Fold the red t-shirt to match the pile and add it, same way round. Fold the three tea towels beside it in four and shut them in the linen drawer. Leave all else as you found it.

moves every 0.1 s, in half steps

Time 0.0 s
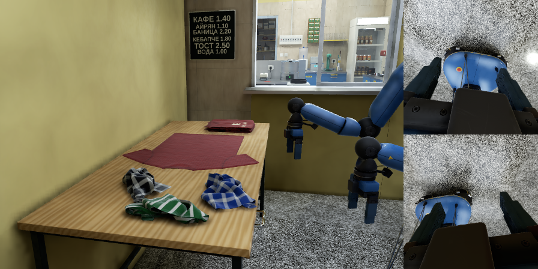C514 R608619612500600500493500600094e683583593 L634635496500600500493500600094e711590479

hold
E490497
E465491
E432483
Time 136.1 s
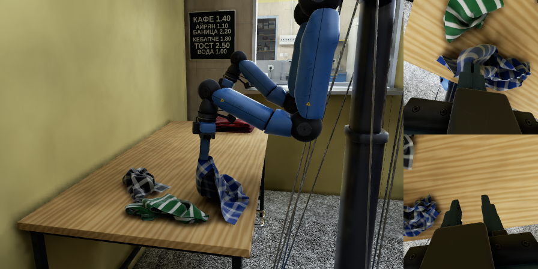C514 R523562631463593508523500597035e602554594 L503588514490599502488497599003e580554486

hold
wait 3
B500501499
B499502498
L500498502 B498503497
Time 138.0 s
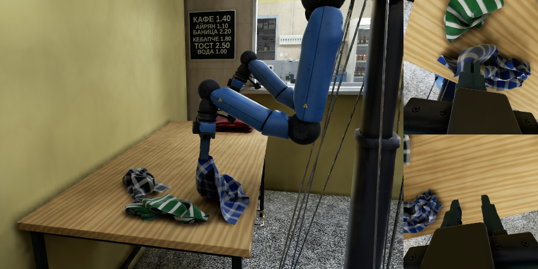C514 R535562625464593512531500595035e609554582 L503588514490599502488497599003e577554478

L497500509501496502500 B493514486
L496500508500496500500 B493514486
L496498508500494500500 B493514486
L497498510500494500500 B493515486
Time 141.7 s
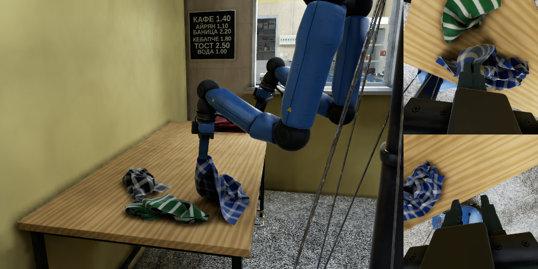C514 R561572595471595516550501586031e631554539 L502588514490599504491495599003e563553458

R494572422492496491500 L491500501503504501500
R494572422492494491500 L492502502504504500500
R492568423491494489500 L492502502504504500500
R491564424489496490500 L492502502503504501500
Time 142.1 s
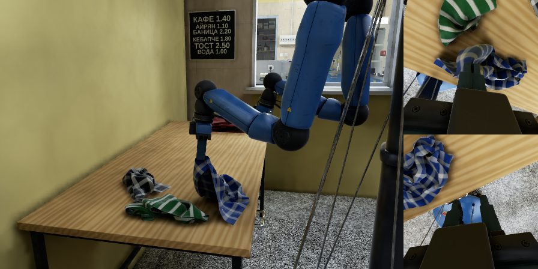C514 R560588577479597509547502588031e639554534 L500588515491599507494492599003e562553458

R489562425490496492500 L490502504504504502500
R487558426492494491500 L490502504504504502500
R486552424492494491500 L491502501503504501500
R485548425492496491500 L492502502504504500500
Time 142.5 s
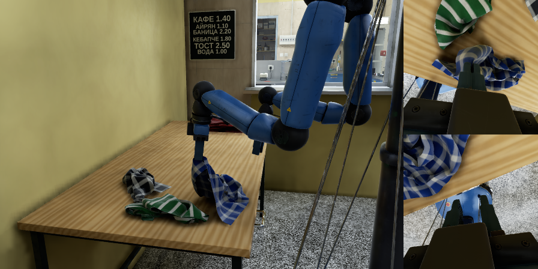C514 R557601561486599503544504590031e641554535 L498589515490599510496490599003e561553458

R483546426493496493500 L492502502504506500500
R478542426495494496500 L489504502503506501500
R477540425498494497500 L488504503503506501500
R475538424500496496500 L489504505503506501500
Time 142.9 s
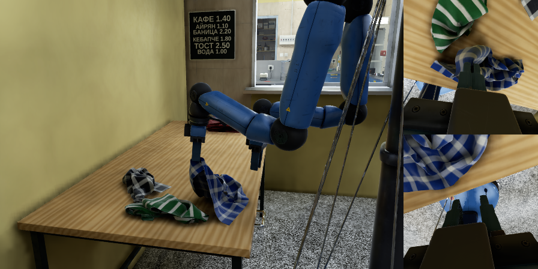C514 R553611544491600500541504591031e638554538 L496590516490599513501487599003e561552459

R471536426499496498500 L489506505503504501500
R470536427499494498500 L489506505503506501500
R468534425499494498500 L488506503502506499500
R468530428498496497500 L489506502502506499500
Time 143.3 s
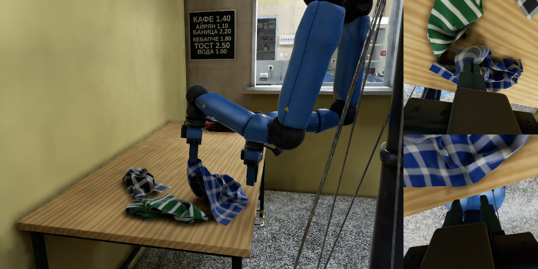C514 R546619528493600500538503593031e629554538 L493591517491598515505486599003e559552459

R468528433498496497500 L490504504503506501500
R468524435501496497500 L492504502503506501500
R468522440501494497500 L496504500503504501500
R471518445 L498502501503504501500
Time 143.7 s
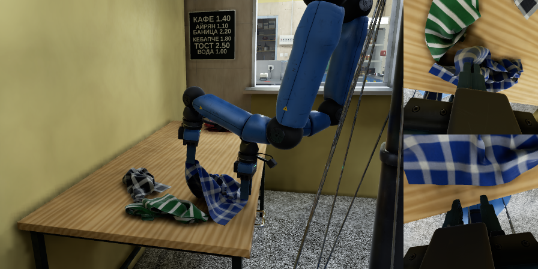C514 R539625513496600500534501594031e618553534 L492592518491598517509484598003e558552459

R471516449499498498500
R474516453499498498500
R473514456
R470512459497498499500
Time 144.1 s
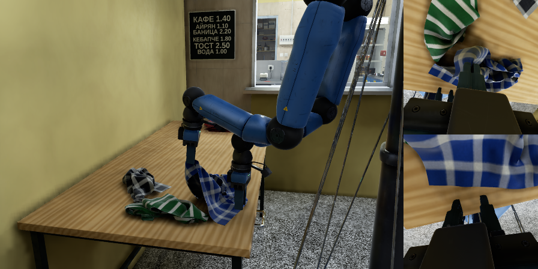C514 R533629503497600500533501594031e608551529 L492593518492598518510483598003e558552459

R471510464
R473508467500498500500
R475506471
R480504479
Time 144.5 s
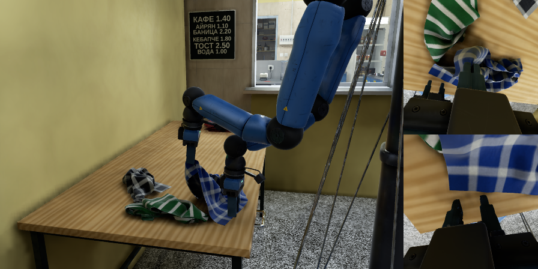C514 R527631495497600499532502595031e598547524 L492593518492598518510483598003e558552459

R488502488499500498500
R495500496
hold
hold
